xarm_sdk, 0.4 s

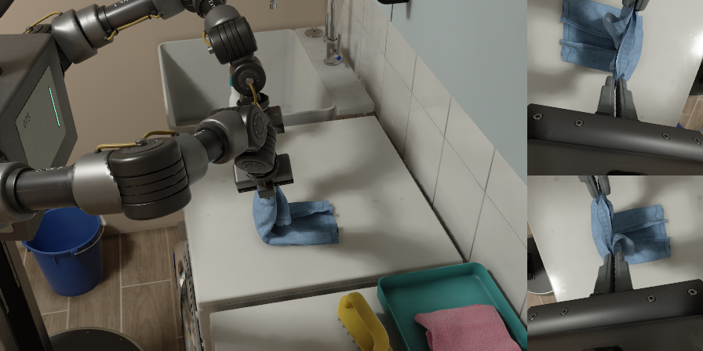R 580 -18 144, 9 48 -87, 98 9 15, 3. L 570 86 144, 15 -16 -98, -99 -8 -14, 5. Base. Camera 613 -1078 995, -3 80 -61, 100 2 -3
right.set_servo_cartesian([579.8, -18.2, 144.4, 170.4, -27.7, 99.7])
right.set_gripper_position(27)
left.set_servo_cartesian([569.7, 86.0, 143.8, -171.8, -9.7, -86.6])
left.set_gripper_position(37)
base.move(0.0, 0.0, 0.0)

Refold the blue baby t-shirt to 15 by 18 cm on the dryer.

right.set_servo_cartesian([621.9, -14.9, 129.1, 168.1, -27.6, 100.6])
right.set_gripper_position(0)
left.set_servo_cartesian([611.4, 90.6, 128.0, -169.8, -9.8, -86.9])
left.set_gripper_position(53)
